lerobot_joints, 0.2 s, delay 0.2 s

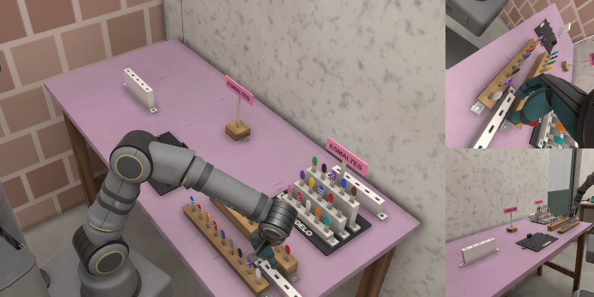R joints 19 19 -45 102 36 76 -146, 309 -290 83, 5 -31 -95, 40 88 -27, 38, tips 13 14 105, 18 65 106, 4 64 105. Torso joints 451. Base. Camera -314 -641 1046, 59 47 -66, 62 -79 0
{"j1.pos": 19.1, "j2.pos": 18.7, "j3.pos": -44.7, "j4.pos": 101.9, "j5.pos": 36.3, "j6.pos": 76.1, "j7.pos": -145.9, "grip.pos": 47, "thumb_x.pos": 13.3, "thumb_y.pos": 13.9, "thumb_z.pos": 104.5, "index_x.pos": 17.7, "index_y.pos": 64.5, "index_z.pos": 105.7, "middle_x.pos": 3.5, "middle_y.pos": 63.6, "middle_z.pos": 105.3, "t1.pos": 450.8, "forward.pos": 0.0, "left.pos": 0.0, "turn_left.pos": 0.0}

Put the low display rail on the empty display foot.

{"j1.pos": 21.2, "j2.pos": 16.5, "j3.pos": -47.4, "j4.pos": 103.7, "j5.pos": 41.7, "j6.pos": 74.2, "j7.pos": -133.3, "grip.pos": 41, "thumb_x.pos": 13.0, "thumb_y.pos": 16.3, "thumb_z.pos": 104.0, "index_x.pos": 17.7, "index_y.pos": 62.3, "index_z.pos": 105.3, "middle_x.pos": 3.6, "middle_y.pos": 63.1, "middle_z.pos": 104.9, "t1.pos": 450.7, "forward.pos": 0.0, "left.pos": 0.0, "turn_left.pos": 0.0}
